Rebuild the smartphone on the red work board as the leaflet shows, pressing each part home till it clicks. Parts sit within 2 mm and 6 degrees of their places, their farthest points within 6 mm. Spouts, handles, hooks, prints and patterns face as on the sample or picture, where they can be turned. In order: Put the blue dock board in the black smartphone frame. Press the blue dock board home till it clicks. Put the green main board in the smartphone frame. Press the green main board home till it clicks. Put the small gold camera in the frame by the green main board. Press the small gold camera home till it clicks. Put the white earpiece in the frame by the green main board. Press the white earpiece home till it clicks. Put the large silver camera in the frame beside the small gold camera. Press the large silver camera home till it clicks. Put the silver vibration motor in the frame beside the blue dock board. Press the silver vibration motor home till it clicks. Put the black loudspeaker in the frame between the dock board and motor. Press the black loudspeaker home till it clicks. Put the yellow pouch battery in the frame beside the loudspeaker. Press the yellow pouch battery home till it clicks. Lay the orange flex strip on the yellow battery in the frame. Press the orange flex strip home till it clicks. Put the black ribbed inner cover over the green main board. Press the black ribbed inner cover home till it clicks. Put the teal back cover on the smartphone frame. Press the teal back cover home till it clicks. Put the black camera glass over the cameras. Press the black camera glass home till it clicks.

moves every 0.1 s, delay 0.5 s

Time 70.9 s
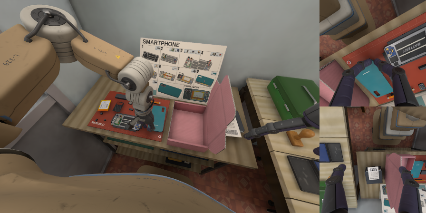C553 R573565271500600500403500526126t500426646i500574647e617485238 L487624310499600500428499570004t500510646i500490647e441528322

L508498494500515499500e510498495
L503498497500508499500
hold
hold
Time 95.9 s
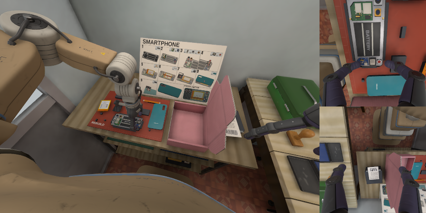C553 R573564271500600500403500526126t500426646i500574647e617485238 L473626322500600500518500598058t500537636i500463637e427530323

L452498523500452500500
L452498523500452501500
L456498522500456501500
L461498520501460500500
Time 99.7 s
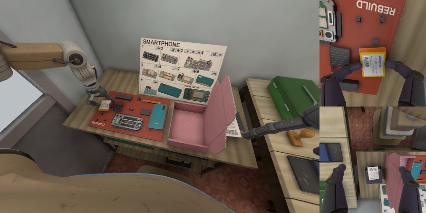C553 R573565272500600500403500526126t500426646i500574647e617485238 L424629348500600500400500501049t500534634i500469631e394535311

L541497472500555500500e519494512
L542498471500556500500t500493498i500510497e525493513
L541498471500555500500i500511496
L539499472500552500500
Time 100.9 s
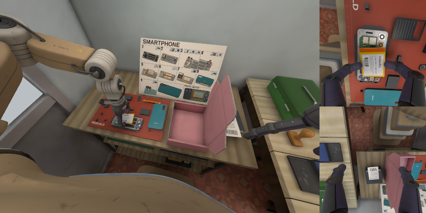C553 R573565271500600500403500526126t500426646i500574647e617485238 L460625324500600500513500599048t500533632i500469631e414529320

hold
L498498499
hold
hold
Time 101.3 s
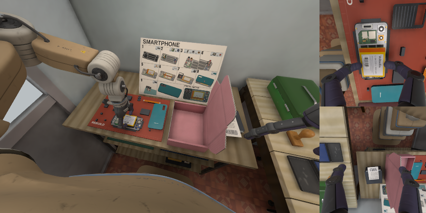C553 R573564271500600500403500526126t500426646i500574647e617485238 L462625322500600500523500597048t500533632i500469632e415529321

hold
L500504499
L499510499
L499510499
L500507499
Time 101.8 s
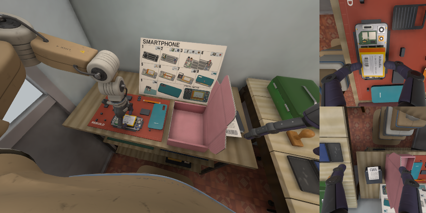C553 R573565271500600500403500526126t500426646i500574647e617485238 L461625322500600500522500597048t500533632i500469632e415529321

L500504499
hold
hold
L500499499t500496499i500506498
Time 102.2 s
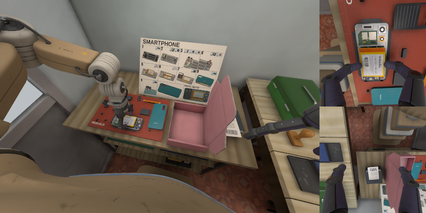C553 R573565271500600500403500526126t500426646i500574647e617485238 L461628322500600500522500598048t500533632i500469632e415531321

L500497499t500501500i500500501
L500495499t500503503i500498503e502494501
L499494500t500504505i500496505
L499495499t500503504i500496505
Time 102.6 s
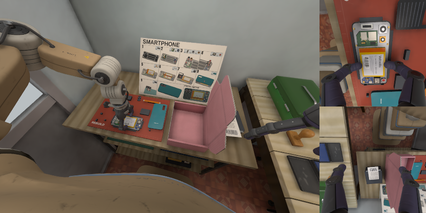C553 R573565271500600500403500526126t500426646i500574647e617485238 L461630322500600500522500597048t500533632i500469631e415532321

L499495499i500497503
L500490499i500498501
L500486499
L500489499
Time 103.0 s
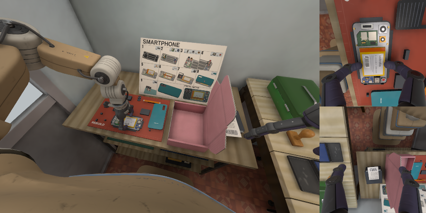C553 R573565272500600500403500526126t500426646i500574647e617485238 L461629322500600500522500598049t500534633i500469632e415532321

hold
hold
hold
Lt500496502i500506503
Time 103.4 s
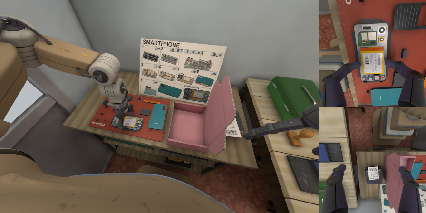C553 R573565271500600500403500526126t500426646i500574647e617486238 L461627322500600500522500598056t500537637i500464637e415530321

Lt500497503
Lt500497503i500506503
Lt500497503i500506503
Lt500496503i500506503
Lt500496502i500506502
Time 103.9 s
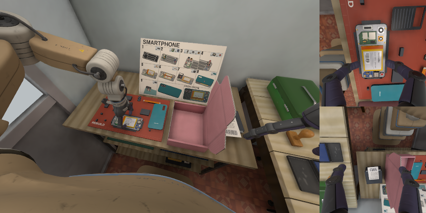C553 R573565272500600500403500526126t500426646i500574647e617486238 L461625322500600500522500598057t500537637i500464637e415528320

Lt500497502i500506502
Lt500498503i500506502
Lt500498503i500506502
Lt500498503i500506502
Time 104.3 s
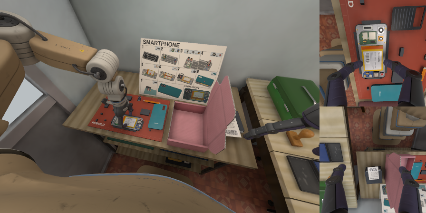C553 R573565272500600500403500526126t500426646i500574647e617486238 L461625322500600500522500598047t500533641i500470640e415528321

Lt500496502i500506502
Lt500495501i500504502
Lt500490499
L500502499
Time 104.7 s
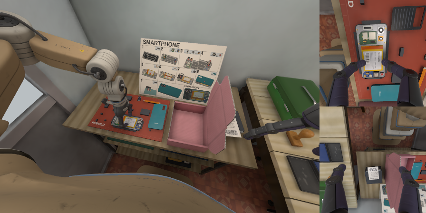C553 R573565272500600500403500526126t500426646i500574647e617486238 L461625322500600500522500597036t500529644i500477644e415528321

L500505499
L500506499t500498500
L500506499
L500508499t500499501
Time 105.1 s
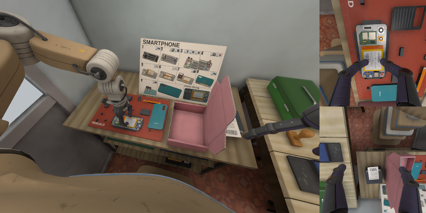C553 R573565272500600500403500526126t500426646i500574647e617486238 L461625322500600500522500598026t500525647i500483646e415528321

L500510499t500498501i500500501
Li500500502
hold
Lt500500502i500503503
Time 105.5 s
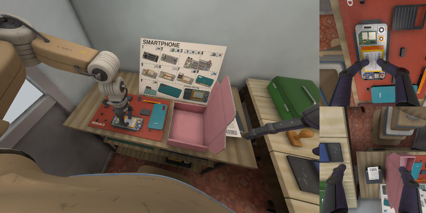C553 R573565272500600500403500526126t500426646i500574647e617486238 L461626323500600500522500598017t500518646i500484646e415529321

Lt500501502i500504503
L499509498t500513498i500488498
L499506498t500514492i500485483
L499501499500500500500t500515486
L500492499t500511488i500492489
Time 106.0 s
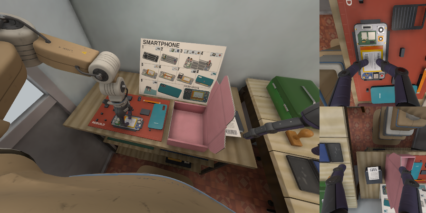C553 R574565272500600500403500526126t500426646i500574647e617486239 L461626323500600501522499597017t500516646i500482646e415530321

L501486499t500501491i500503496
L503488504i500513499
L506492513t500497498
L512495527t500495500i500505500
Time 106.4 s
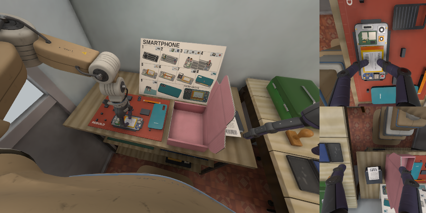C553 R574565272500600500403500526126t500426646i500574647e617486239 L461627323500600500522500597026t500521642i500479642e415530321

L518498538t500493500i500504500
L521500543t500496499i500505498
L521500544t500491495i500517491
L520502543t500497500i500501500
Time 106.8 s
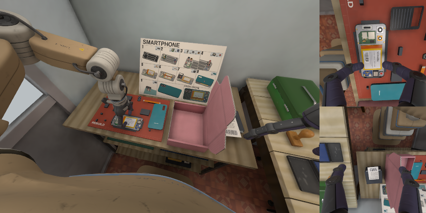C553 R573565271500600500403500526126t500426646i500574647e617485238 L462623323500600500522500597037t500529631i500475631e415528321

L519504540t500497502
L515504531t500498503
L509503520t500498499i500503499
L504502510t500498500i500499501
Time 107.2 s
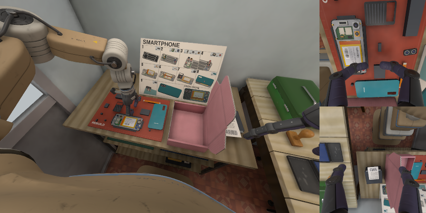C553 R573565272500600500403500526126t500426646i500574647e617485238 L469623338500600499522501597023t500523630i500483630e424528322

hold
hold
hold
Li500499500
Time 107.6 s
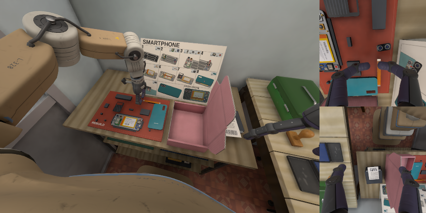C553 R573565271500600500403500526126t500426646i500574647e617485238 L477625355500600499522501597016t500518630i500486630e440531323

hold
L498499498
hold
hold
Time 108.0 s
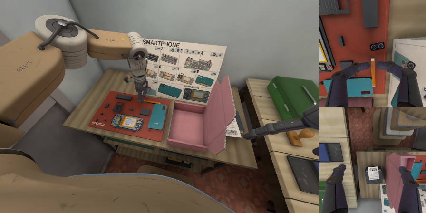C553 R573565271500600500403500526126t500426646i500574647e617485238 L478625357500600500522500597014t500516630i500486630e443532322

hold
L500503498
L500507498
L499509498
L499509498
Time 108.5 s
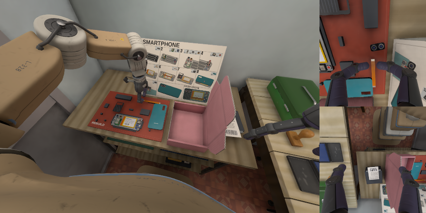C553 R573565271500600500403500526126t500426646i500574647e617485238 L478625357500600500522500597015t500516630i500485631e442532322

L499507499
L499505499
L499502499
hold
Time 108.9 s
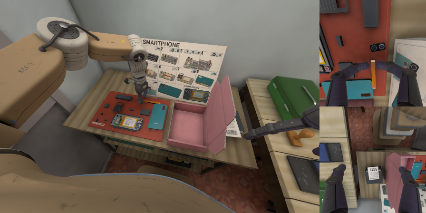C553 R573565271500600500403500526126t500426646i500574647e617485238 L478628357500600500522500597015t500516630i500485631e443533322

hold
Lt500495500i500505500
hold
Lt500495500i500505500
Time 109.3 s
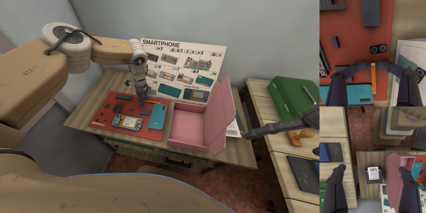C553 R573565271500600500403500526126t500426646i500574647e617485238 L478631357500600500522500597015t500516630i500485631e443536322

Lt500496500i500505500
Lt500497500i500505500
Lt500501499i500501499
Lt500499498i500504497
Lt500497497i500507495
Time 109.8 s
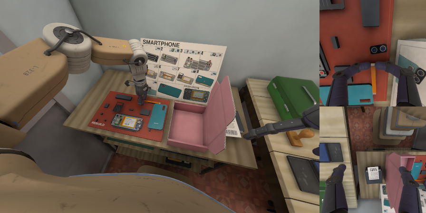C553 R573565271500600500403500526126t500426646i500574647e617485238 L478631357500600500522500597007t500512630i500488631e444536322

L499498498t500495497
L499494498t500494497i500508496
L499489499
L499486499
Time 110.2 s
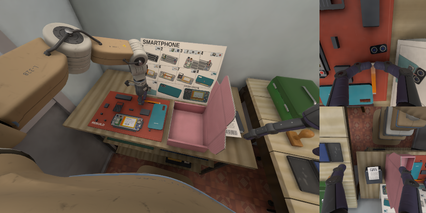C553 R573565271500600500403500526126t500426646i500574647e617485238 L478631357500600500522500597005t500511630i500490631e443536322

L499486498
L496488493
L491491487e486490501
L482495478e473490501
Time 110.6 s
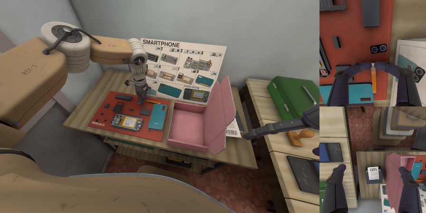C553 R573565271500600500403500526126t500426646i500574647e617485238 L478630357500600500522500597004t500511630i500490631e443535322

L475498469
L470498463
L468499460
L468499459
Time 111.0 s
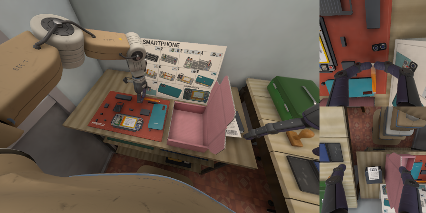C553 R573565271500600500403500526126t500426646i500574647e617485238 L477625356500600500522500597004t500511630i500490631e441532323

L468499459
L470499461
L472499464
L479499473e482497492
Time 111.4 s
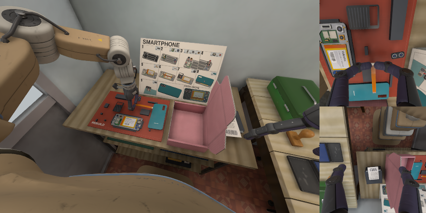C553 R573565271500600500403500526126t500426646i500574647e617485237 L466624343500600501522499598004t500511630i500490631e425528322

L488499483e490498495
L495499492
hold
hold
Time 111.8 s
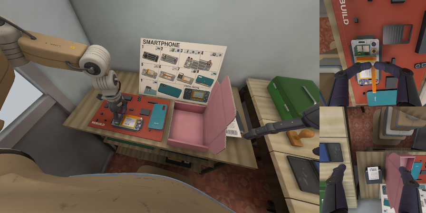C553 R573565271500600500403500526126t500426646i500574647e617485238 L453624326500600501522499597004t500511630i500490631e408528319

hold
hold
hold
hold
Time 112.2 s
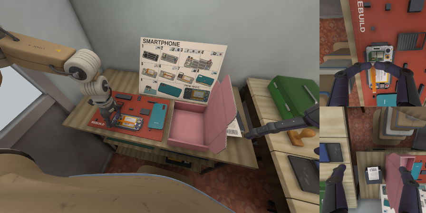C553 R573564271500600500403500526126t500426646i500574647e617485237 L448623320500600500522500598004t500511630i500490631e402527316

L501499499
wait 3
L500503499
L500507499500501500500
L500510499
